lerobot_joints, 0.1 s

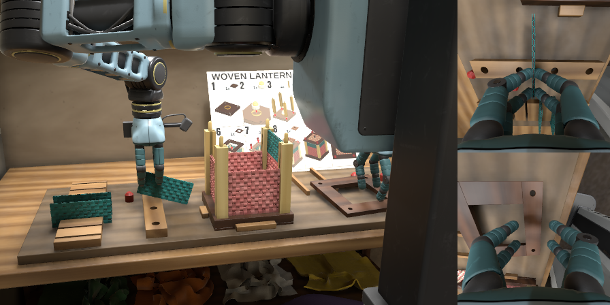R joints 103 34 -129 123 -101 58 79, 350 -113 69, 2 0 -100, -98 -19 -2, 46, tips 19 -31 131, 19 31 131, -19 31 131, -19 -31 131. L joints 84 75 -103 106 83 -72 37, 430 362 86, 0 0 -100, -100 -7 0, 0, tips 18 7 130, 19 -7 130, -19 -7 131, -19 8 130. Torso joints 731. Base. Camera -502 333 414, 95 -14 -28, -15 -99 0
{"right_j1.pos": 102.6, "right_j2.pos": 33.7, "right_j3.pos": -128.6, "right_j4.pos": 123.4, "right_j5.pos": -100.6, "right_j6.pos": 57.9, "right_j7.pos": 78.9, "right_grip.pos": 41, "right_thumb_x.pos": 18.6, "right_thumb_y.pos": -30.6, "right_thumb_z.pos": 130.9, "right_index_x.pos": 18.6, "right_index_y.pos": 31.1, "right_index_z.pos": 131.0, "right_middle_x.pos": -18.6, "right_middle_y.pos": 31.1, "right_middle_z.pos": 131.0, "right_ring_x.pos": -18.6, "right_ring_y.pos": -31.1, "right_ring_z.pos": 131.0, "left_j1.pos": 84.1, "left_j2.pos": 74.5, "left_j3.pos": -103.1, "left_j4.pos": 105.8, "left_j5.pos": 82.9, "left_j6.pos": -72.2, "left_j7.pos": 36.5, "left_grip.pos": 0, "left_thumb_x.pos": 18.5, "left_thumb_y.pos": 6.9, "left_thumb_z.pos": 130.2, "left_index_x.pos": 18.6, "left_index_y.pos": -7.4, "left_index_z.pos": 130.5, "left_middle_x.pos": -18.6, "left_middle_y.pos": -6.8, "left_middle_z.pos": 130.6, "left_ring_x.pos": -18.6, "left_ring_y.pos": 7.6, "left_ring_z.pos": 130.4, "t1.pos": 731.3, "forward.pos": 0.0, "left.pos": 0.0, "turn_left.pos": 0.0}

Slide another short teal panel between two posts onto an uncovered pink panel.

{"right_j1.pos": 102.6, "right_j2.pos": 33.7, "right_j3.pos": -128.6, "right_j4.pos": 123.4, "right_j5.pos": -100.6, "right_j6.pos": 57.9, "right_j7.pos": 78.9, "right_grip.pos": 41, "right_thumb_x.pos": 18.6, "right_thumb_y.pos": -31.2, "right_thumb_z.pos": 130.9, "right_index_x.pos": 18.6, "right_index_y.pos": 31.4, "right_index_z.pos": 131.1, "right_middle_x.pos": -18.6, "right_middle_y.pos": 31.5, "right_middle_z.pos": 131.1, "right_ring_x.pos": -18.6, "right_ring_y.pos": -31.5, "right_ring_z.pos": 131.1, "left_j1.pos": 83.9, "left_j2.pos": 74.3, "left_j3.pos": -103.2, "left_j4.pos": 105.6, "left_j5.pos": 82.8, "left_j6.pos": -71.9, "left_j7.pos": 36.5, "left_grip.pos": 0, "left_thumb_x.pos": 18.5, "left_thumb_y.pos": -6.1, "left_thumb_z.pos": 124.1, "left_index_x.pos": 18.6, "left_index_y.pos": 13.3, "left_index_z.pos": 118.4, "left_middle_x.pos": -18.6, "left_middle_y.pos": 14.1, "left_middle_z.pos": 118.4, "left_ring_x.pos": -18.6, "left_ring_y.pos": -13.0, "left_ring_z.pos": 119.0, "t1.pos": 731.3, "forward.pos": 0.0, "left.pos": 0.0, "turn_left.pos": 0.0}
